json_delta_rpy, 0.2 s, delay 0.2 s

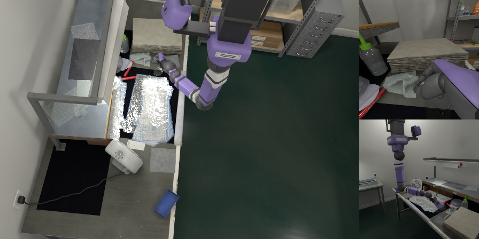R 326 -382 55, 65 -13 -75, -21 -98 -1, 0, tips 17 43 123, 17 57 121, 6 37 86, -8 32 78, -18 32 70. Camera 263 925 1783, -8 -46 -88, -99 -7 13

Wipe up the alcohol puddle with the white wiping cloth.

{"arm": {"position": {"x": 11.3, "y": -9.6, "z": 0.1}, "rotation": {"roll": 0.0, "pitch": 0.0, "yaw": 0.5}, "grip": 0.16, "thumb": {"thumb_x": -0.3, "thumb_y": -16.4, "thumb_z": 0.9}, "index": {"index_x": -1.5, "index_y": 16.7, "index_z": 1.6}}}
